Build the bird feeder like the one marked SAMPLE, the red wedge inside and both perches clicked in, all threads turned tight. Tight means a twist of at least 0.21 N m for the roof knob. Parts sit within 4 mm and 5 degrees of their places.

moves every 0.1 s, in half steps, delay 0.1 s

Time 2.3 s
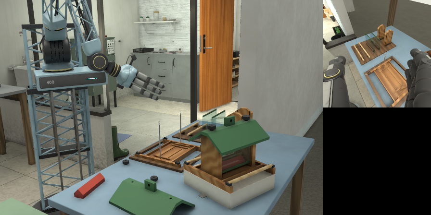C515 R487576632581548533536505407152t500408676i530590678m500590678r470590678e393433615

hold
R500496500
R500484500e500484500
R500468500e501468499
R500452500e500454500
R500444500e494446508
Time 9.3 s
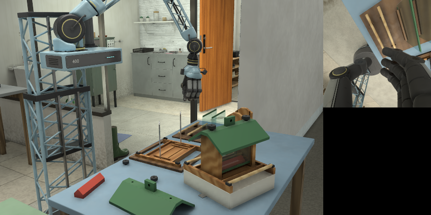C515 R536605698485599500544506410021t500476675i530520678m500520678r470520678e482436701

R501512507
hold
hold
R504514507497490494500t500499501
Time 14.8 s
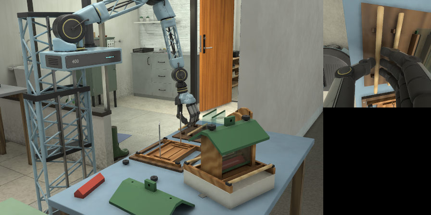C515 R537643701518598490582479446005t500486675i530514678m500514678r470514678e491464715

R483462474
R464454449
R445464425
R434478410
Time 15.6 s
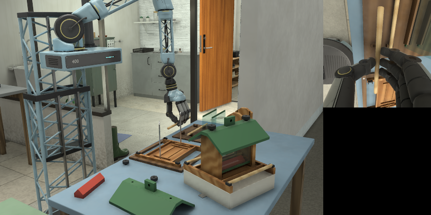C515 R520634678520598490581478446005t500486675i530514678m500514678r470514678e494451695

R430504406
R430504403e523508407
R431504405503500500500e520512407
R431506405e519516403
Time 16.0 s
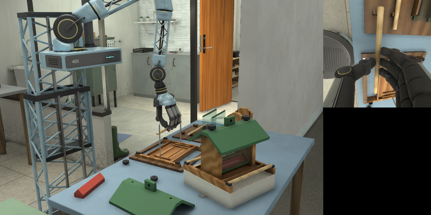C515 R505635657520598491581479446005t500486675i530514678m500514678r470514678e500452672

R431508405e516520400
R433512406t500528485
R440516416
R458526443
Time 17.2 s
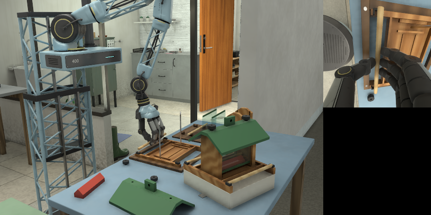C515 R487642632520598492581479446005t500486675i530514678m500514678r470514678e505463648

R500504500501502499500
R500508503
R500512503500502500500
R500512503
R499512501
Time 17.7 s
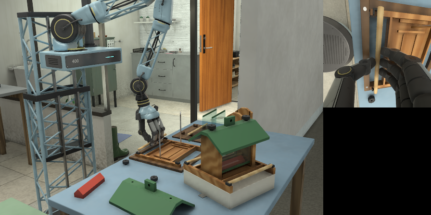C515 R488644633520598492581479445005t500486675i530514678m500514678r470514678e506465648

R499510499
R497508497
R496504496
R497504497497500500500
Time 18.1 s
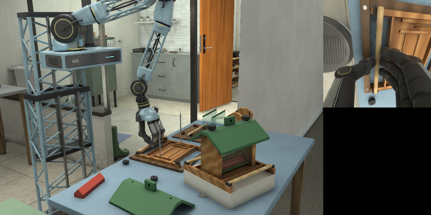C515 R487645632520598492581479445005t500486675i530514678m500514678r470514678e507467648

R500504497496500501500
R501504501494500503500
R501504501
R500506500t500527486
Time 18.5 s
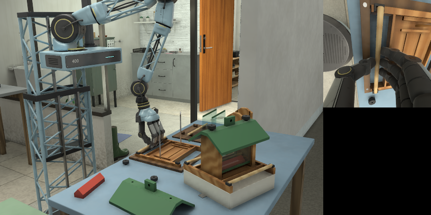C515 R487646632519598490581479445005t500486675i530514678m500514678r470514678e508468652

R500506500499500501500
R500504500
hold
hold
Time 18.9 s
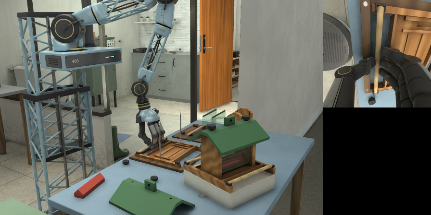C515 R487647632518598489581479445005t500486675i530514678m500514678r470514678e508469653

Rt500514494i500491496m500491496r500491496
R500498500t500501500i500499500m500499500r500499500
Rt500499500i500501500m500501500r500501500
R500496500
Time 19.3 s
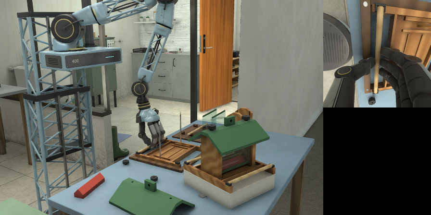C515 R487647632518598489581479445008t500484675i530515678m500515678r470515678e508469653

R500486500t500500499i500501499m500501499r500501499
R497476500501500501500i500501500m500501500
R484470510510500513500t500497499i500504500m500504500r500504500
R474470517517500523500
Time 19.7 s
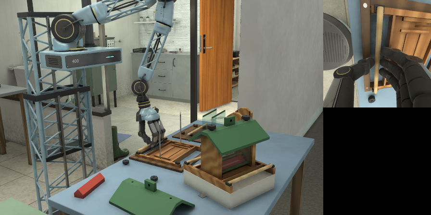C515 R487645632518598489581479445010t500483675i530516678m500517678r470516678e507466653

R480482511514500520500i500502500m500502500r500502500
R490498504t500498501i500501500m500501500r500501500
R499512504t500498501
R500516503t500498501
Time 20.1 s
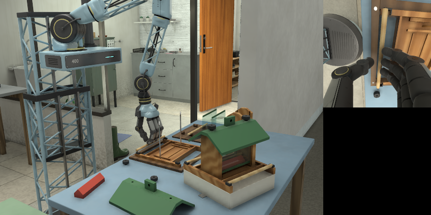C515 R483641634507600497583492445016t500480675i530519678m500519678r470519678e503459643

R500518500
R499522501e508524503
R499524501i500501501e508526503
R494522503e508524500
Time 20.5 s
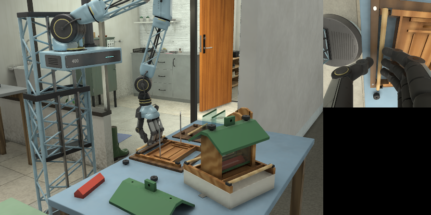C515 R484644635508600497583492444019t500479675i530521678m500521678r470520678e505463644

R500510500e504510499
Re501504499
hold
hold
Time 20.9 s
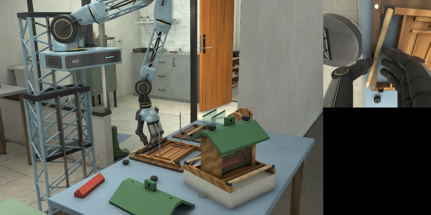C515 R484646635507600497583493444018t500479675i530521678m500520678r470520678e505464643

hold
hold
R500486500
R499472499
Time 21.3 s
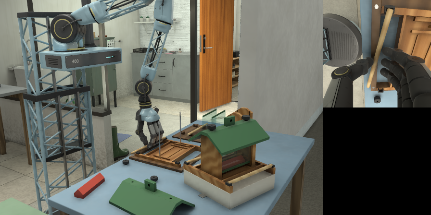C515 R484646635507600497583493444018t500479675i530521678m500520678r470520678e505464643

R499466499
R497472500
R501482501
hold
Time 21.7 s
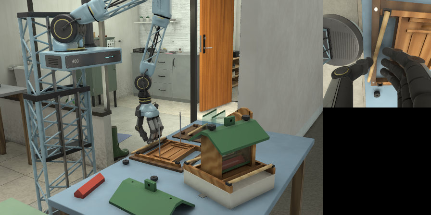C515 R483640635507600497583492445018t500479675i530521678m500520678r470520678e503458643

hold
hold
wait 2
R497508500
R496516501
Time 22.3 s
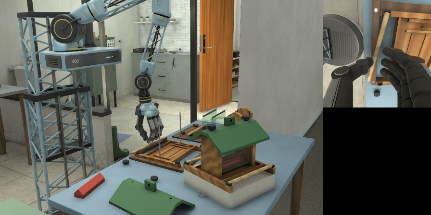C515 R484640635507600497583493445018t500479675i530521678m500520678r470520678e502457643

R496518501
R499516501
R500516500
R500516500
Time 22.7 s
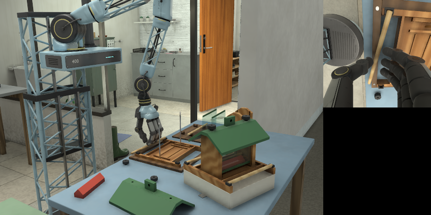C515 R483643635507600497583493444018t500479675i530521678m500520678r470520678e504460643

R500514500
R500510500
R500506500
R500504500
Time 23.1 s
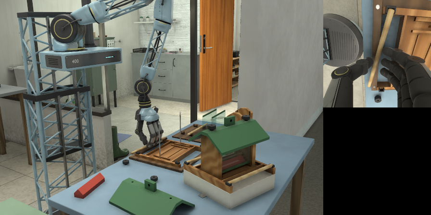C515 R483646635507600497583493444018t500479675i530521678m500520678r470520678e505463643

hold
hold
hold
R499486499
R499472499
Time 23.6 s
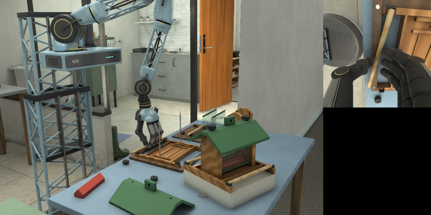C515 R483646635507600497583493444018t500479675i530521678m500520678r470520678e505464643

R500466500
R500472500
R500482500
hold
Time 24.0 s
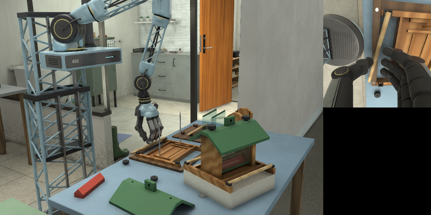C515 R483640635507600497583492445018t500479675i530521678m500520678r470520678e503458643

hold
hold
hold
R500508500
R500514500
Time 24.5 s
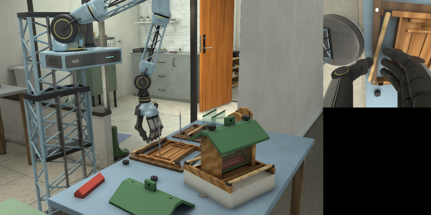C515 R483640635507600497583493445018t500479675i530521678m500520678r470520678e502457643

R501518501
R500516500
R500516500
R500516500e508518506
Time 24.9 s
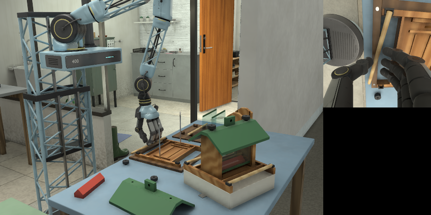C515 R483643635507600497583493444018t500479675i530521678m500520678r470520678e504460643

R500514500e507516507
R500512500
hold
hold
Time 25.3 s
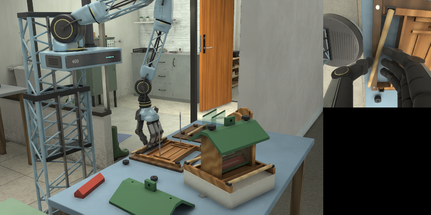C515 R483646635507600497583493445018t500479675i530521678m500520678r470520678e505464644

R500500500
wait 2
R500486500
R500472500
R499466499
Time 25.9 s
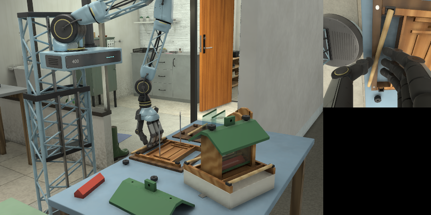C515 R483644635507600497583493444018t500479675i530521678m500520678r470520678e505463644

R497472500
R500482500
hold
hold
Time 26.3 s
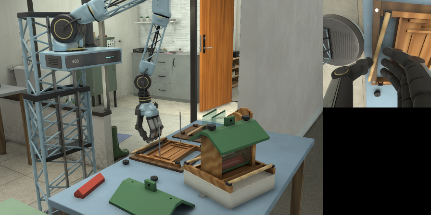C515 R483639635507600497583492445018t500479675i530521678m500520678r470520678e502457644

hold
hold
R499508499500498500500
R499516499
R499520499
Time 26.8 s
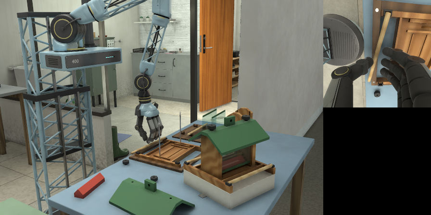C515 R483640635507600497583493445018t500479675i530521678m500520678r470520678e503457644

R499516501
R499514501
R500516500
R500514500
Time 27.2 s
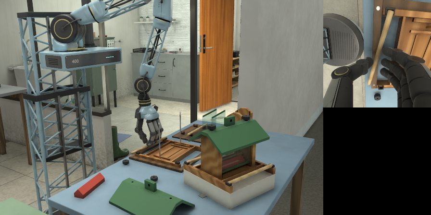C515 R483644635507600497583493445018t500479675i530521678m500520678r470520678e504461644

R500512500
R500506500
hold
hold
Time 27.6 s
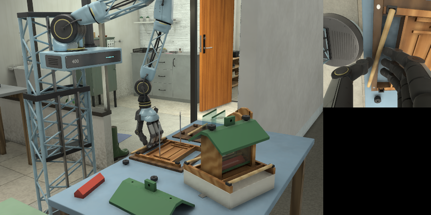C515 R483646635507600497583493445018t500479675i530521678m500520678r470520678e505464644

R500500500
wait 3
R500486500
R500472500
R500466500
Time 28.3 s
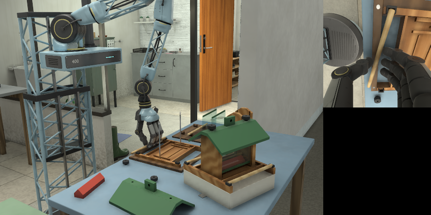C515 R483645635507600497583493445018t500479675i530521678m500520678r470520678e505463644

R497472500
R499482499
hold
R500500500
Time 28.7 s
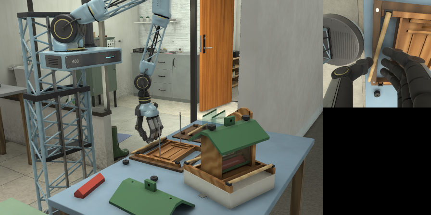C515 R483640635507600497583492445018t500479675i530521678m500520678r470520678e502457643

hold
hold
hold
R506508506503508500500t500497500i500501500m500502500r500502500
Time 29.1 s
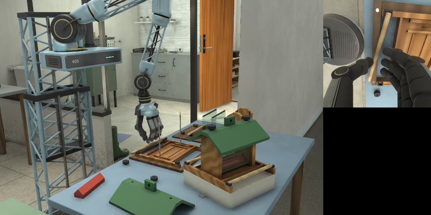C515 R483640635507600497583493445018t500479675i530521678m500520678r470520678e502457643

R513516513506516497500
R521520519510524496500
R522522523511526494500
R520528517509520494500
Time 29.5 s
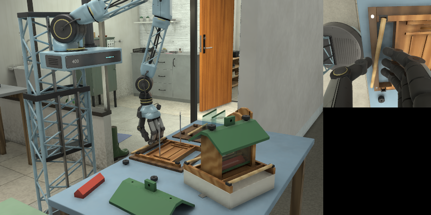C515 R486643638508600500576494435022t500476675i530522678m500522678r470522678e503459639

R510532510506512497500e510536482
R501524504e509526492
hold
hold
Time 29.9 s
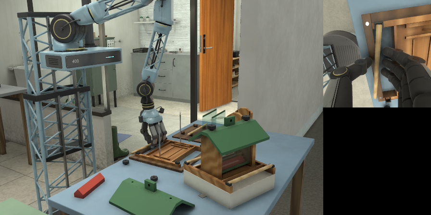C515 R488648640510599503571495429023t500476675i530522678m500522678r470522678e504465634

hold
hold
R500500500t500503500i500496500m500497500r500497500
Rt500504500i500495500m500495500r500496500
Ri500495500r500496500
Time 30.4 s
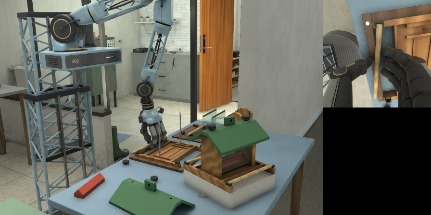C515 R488648640510599503571495429022t500476675i530521678m500521678r470521678e504465634

Rt500504500i500495500m500495500r500496500
Rt500504500i500495500m500495500r500496500
Rt500504500i500495500m500495500r500496500
Rt500504500i500499499m500495500r500496500
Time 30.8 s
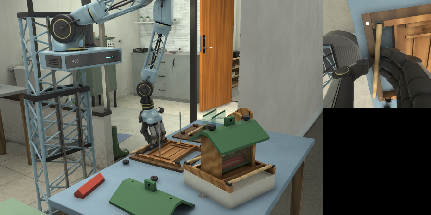C515 R488648640510599503571495429011t500481676i530515679m500515678r470516678e504465634

R500500500t500499500i500500499m500499500r500496500
Rr500495500
Rt500501500i500499500m500498500r500501500
Rt500514495i500493498m500492497r500496498
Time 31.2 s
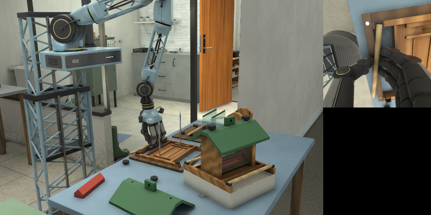C515 R488648640510599503571495429010t500480676i530515678m500514678r470513678e504465634

Rt500526488i500487495m500486494r500490495
Rt500532483i500483493m500482492r500484493
hold
R500494500i500483493r500484493
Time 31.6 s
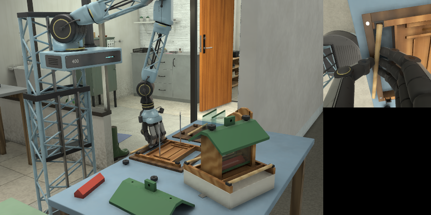C515 R488648640510599503571495429006t500483675i530513678m500512678r470512677e504465634

R500482500
R500474500
R500472500
R500480500
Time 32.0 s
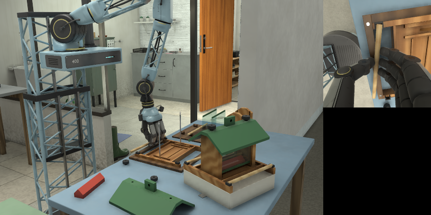C515 R488645640510599503571495429005t500484675i530513678m500512678r470512677e503462634

R500490500
hold
hold
R504498496499494501500
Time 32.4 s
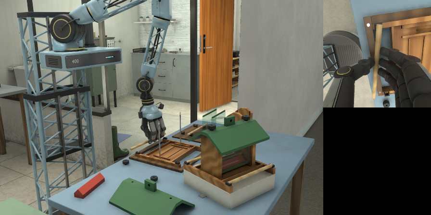C515 R488642640510599503571495429005t500484675i530513678m500512678r470512677e502459634

R509496494497486503500
R514494494496480501500
R516496493494478503500
R516496493496480504500
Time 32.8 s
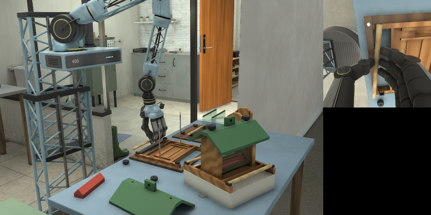C515 R490642639509600502579494438005t500484675i530513678m500512678r470512677e502458638

R511496494497484503500
R506496497499492501500
hold
R500500500
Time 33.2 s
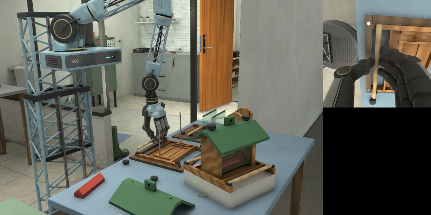C515 R492641638507600501583495444005t500484675i530513678m500512678r470512677e502457640

hold
hold
R500502500500498500500
R500506500499496501500
R500510500499496501500
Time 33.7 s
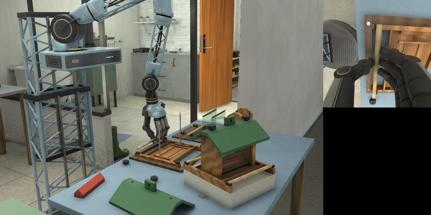C515 R492641638507600501583495445005t500484675i530513678m500512678r470512677e502457640

R500512500
R499512499
R499512499
R499510499
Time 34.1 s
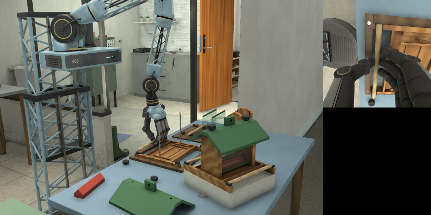C515 R492644638506600500584495446005t500484675i530513678m500512678r470512677e503460641

R499506496
R497504494
R497504497497500500500
R499506501496500501500
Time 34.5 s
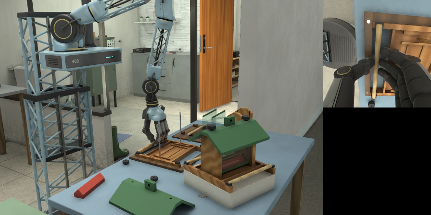C515 R491645638506600500584495446005t500484675i530513678m500512678r470512677e504461641

R500506503494500503500
R501506501
R500506500
R500504500
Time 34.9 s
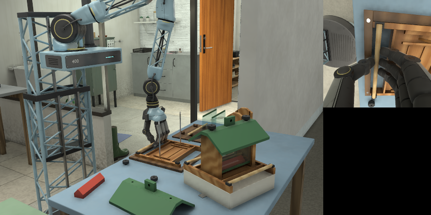C515 R491646638505600498584494446005t500484675i530513678m500512678r470512677e505462646

hold
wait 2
Rt500523489i500487494m500486494r500488495
Rt500508497i500495498m500495498r500496498
Rt500499500i500501500m500501500r500501500
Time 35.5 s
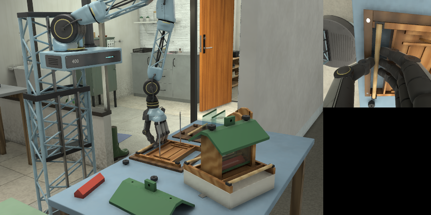C515 R491647638505600497584494446006t500483675i530513678m500512678r470512677e505463646

hold
Ri500501500m500501500r500501500
Rt500500499
Rt500498500i500503500m500503500r500503500
Rt500496500i500504500m500504500r500504500
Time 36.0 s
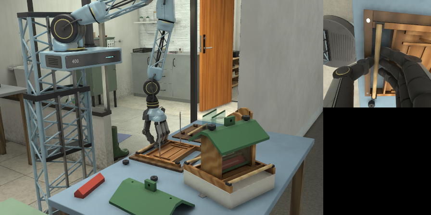C515 R491647638505600497584494446011t500481675i530515678m500515678r470514678e505463646

Rt500496500
Rt500498500i500503500m500504500r500503500
Rr500503500
R500494500
